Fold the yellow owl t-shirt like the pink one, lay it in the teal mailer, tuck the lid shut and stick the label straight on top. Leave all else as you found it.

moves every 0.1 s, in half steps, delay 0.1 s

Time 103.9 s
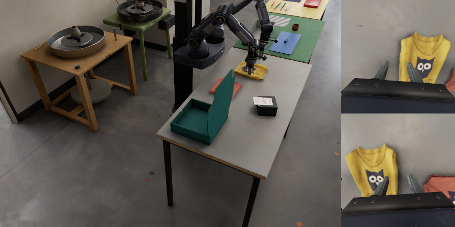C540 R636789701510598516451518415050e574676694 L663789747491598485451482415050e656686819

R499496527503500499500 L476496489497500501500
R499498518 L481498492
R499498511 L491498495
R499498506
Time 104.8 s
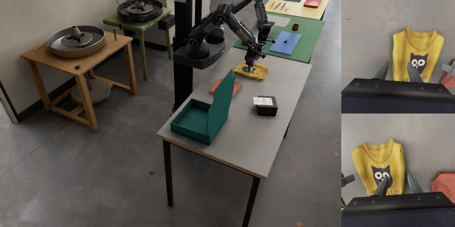C540 R636788707510598518451520415050e574675695 L658788744490598482451480415050e656685818

R499504502 L498502499
R499506502 L496506498
R499510502 L496512498
R500514504 L495516497
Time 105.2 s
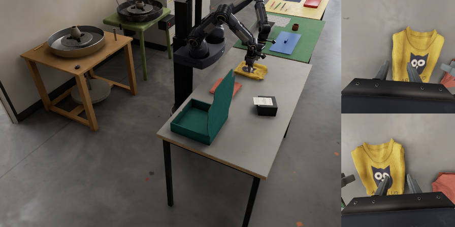C540 R636789707511598518451521415047e574676695 L658789744489598482452479415047e656686817

R502520505 L496518495
R502522505 L496522495
R500524504 L496524495
R500526504 L496526495
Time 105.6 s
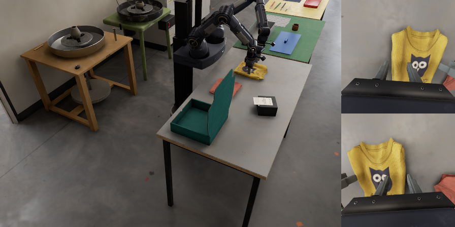C540 R637793708511598518451521415047e577678695 L657794742489598482451479415047e657688815

R500526504 L497526496499500497500
R501526503499500502500 L496526498e509518487
R499526502 L497526501501500498500
R499524502497500501500 L497524501
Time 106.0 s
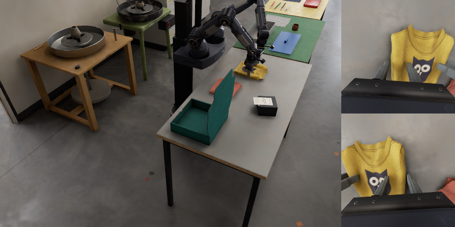C540 R637799708510598518451520415047e581681694 L657799742490598482451480415047e659691812

R499522502 L497522501503500499500
R499516502 L497516501
R497512501 L499514502
R497508501 L499508502
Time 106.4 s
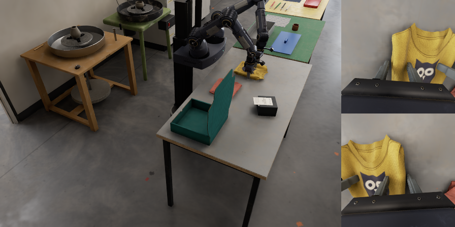C540 R637804708510598517451519415047e584683694 L657803742490598484451481415047e660693809

R499504502 L500504500
hold
hold
hold
R499500502501500498495 L496500500497500501495
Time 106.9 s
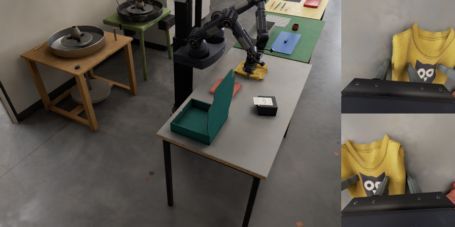C540 R637805708510598517451519415047e585684694 L657805741490598484451481415047e660694809

R502500505503500499490 L495500497497500501490
R501500507504500497500 L496500495496500503500
R501498507504500497490 L496500495496500503485
R502498505504500497500 L496500495495500502500
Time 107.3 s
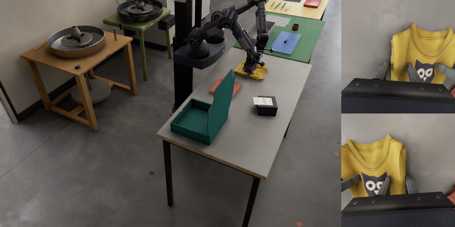C540 R637805709511598519451522416030e584685693 L656805741489598481452478415042e660694809

R502500505504500497497 L496500495495500502490
R502500505505500496500 L496500495494500503500
R501500507506500497495 L495500497495500504497
R502500505506500497500 L495500497494500503500
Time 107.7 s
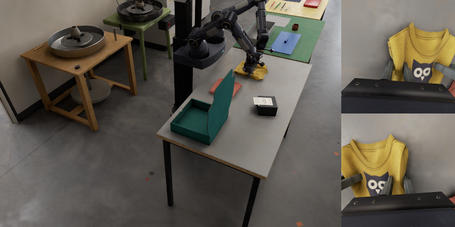C540 R638805710513597522452526416021e583685691 L656805740487597478452474416022e661696811

R502500505506500497493 L496498495494500503492
R502498505506500497500 L496498495
R502500505504500497493 L496500498496500503493
R502500505504500497493 L496500498496500503493
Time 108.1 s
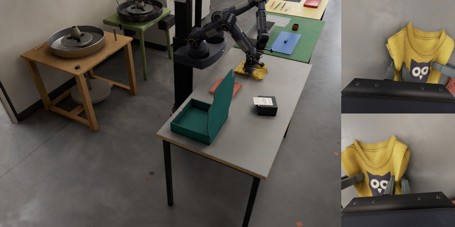C540 R639805711515595526452530418009e582687688 L655805739485595474453470417009e662697812

L498502499497500501500
R499500502 L498500499
L497500501
L497500501499500502500
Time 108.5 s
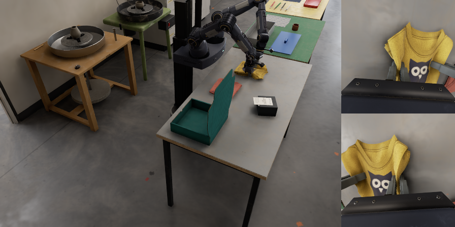C540 R639805712516595528452532418008e581688687 L655805738484595473453468418009e663697813

R499500502501500498500
hold
hold
L499500502
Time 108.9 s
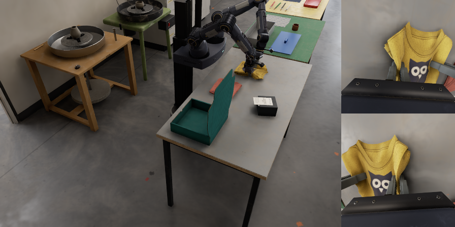C540 R639805712517595528453533418008e581688687 L655805738484595472453468418009e663698814

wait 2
R497498501 L499498502
R497496501 L499494502
R497490501 L499490502
R499486502 L499486502
R500480500499500502500 L499482502
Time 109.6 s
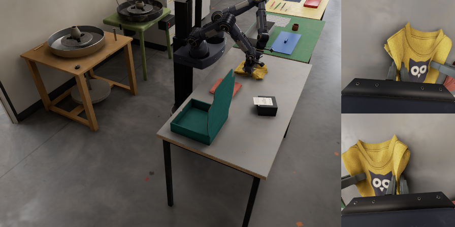C540 R639804712516595528453533418008e580687687 L655804738484595472453468418008e663697814

R498476499 L499476502501500498500
R498472499 L499472502
R497470501498500499500 L500468500
R497468501497500501500 L499468502
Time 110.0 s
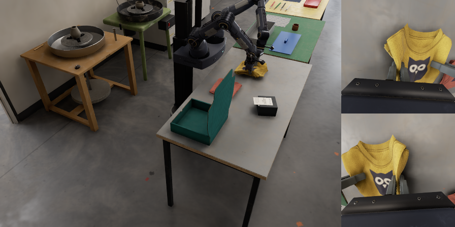C540 R639799712516595528452532418008e579684688 L655799738484595473453468418008e661694815

R497468501 L501468503501500498500
R498468499 L498468504503500499500e495490509
R498468499 L497468501
R498470499497500501500 L499472502
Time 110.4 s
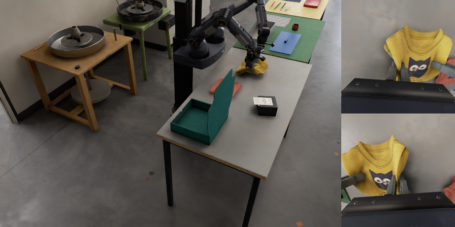C540 R638792711515595527452531418008e576680690 L655792739485595474452470417008e660691817

R498474499 L499476502501500498500
R498478499 L501478503
R497484501 L499482502
R499488502 L499488502
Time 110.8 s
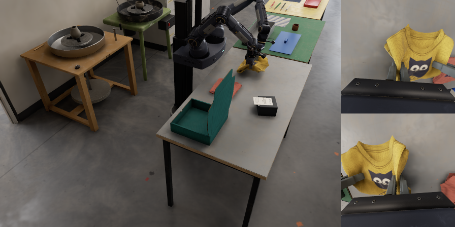C540 R638787711515595526452530417008e573677692 L655787739486596474452470417008e658688819

R499492502 L499492502
hold
hold
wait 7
R498494499 L499496502
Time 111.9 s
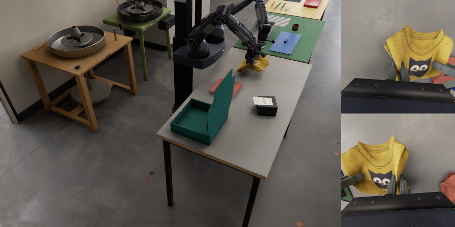C540 R638786711515595526452530417008e572676693 L655786739485596474452470417008e658687819

R498490499 L499490502
R497482501 L499482502
R499476502499500502500 L497476501
R499466502 L497466501503500499500
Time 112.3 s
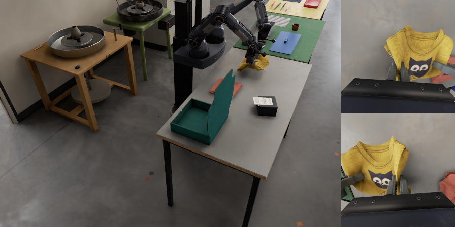C540 R638784711515595526452530417008e571675693 L655784739485596474452470417008e657686820

R497460501 L499458502
R497454501498500499500 L500454500
R498452499 L499452502
R498452499 L497452501
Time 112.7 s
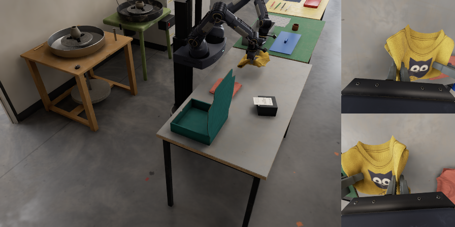C540 R638775711515596525452529417008e568672695 L655775739486596475452472417008e654683822

R498452499499500502500 L499452502
R497454501 L499454502
R499456502 L499456502501500498500e491490509
R497464501 L497464501
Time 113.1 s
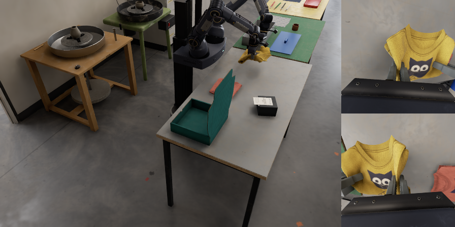C540 R638765711514596524452528417008e564668698 L655765739486596475452472417008e651679824

R497472501 L499472502
R497480501 L499480502
R499488502 L499488502
R500494500
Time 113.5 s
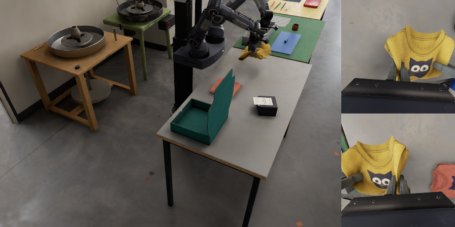C540 R638760711514596525452528417008e561666699 L655760739486596476452472417008e649677826

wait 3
R497498501
hold
hold
B500498500
B499493500
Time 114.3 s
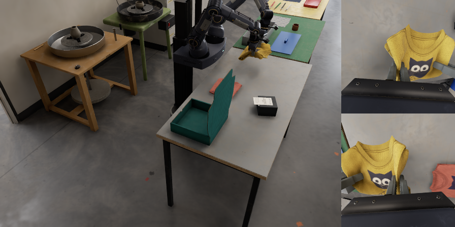C540 R638760711514596525452528417008e561666699 L655760739486596476452472417008e649677826

B497487500
B496481501
B495475501
B495470501
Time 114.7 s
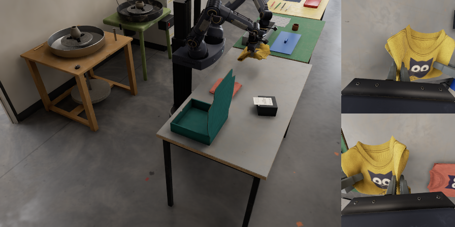C540 R635760708514596524452528417008e557666695 L652760736486596476452472417008e646677822

L498498499 B494464501
B492459501
B491453501
B490450501
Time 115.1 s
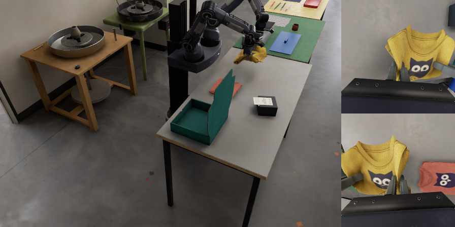C540 R626760697514596524452528417008e548666684 L643760725486596476453472417008e636677811

B490446501
B489441502
B489438502
B488434502
